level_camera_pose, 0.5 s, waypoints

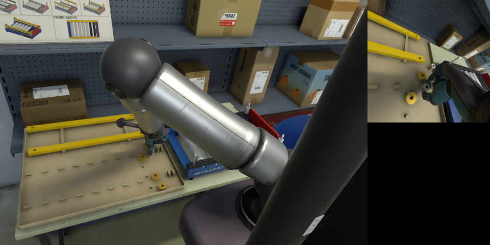R -35 673 731, 1 100 3, 12 -3 99, 13, tips 15 27 125, 15 67 125, 6 43 74, -10 40 66, -22 39 59. Base. Camera 710, 8 59 80, 99 -13 0
R491668433501600503512497599013t500500500i500500500m500500500r500500500l500500500 B500500500

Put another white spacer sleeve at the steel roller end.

R491669433501600503512497599000t501511498i501490499r500500499l501499499
